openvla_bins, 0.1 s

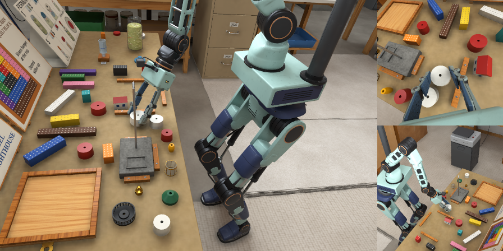R -177 -41 971, -48 85 22, -68 -52 52, 55. Camera 644, 9 -77 -64

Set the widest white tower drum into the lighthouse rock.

133 120 118 129 122 122 84
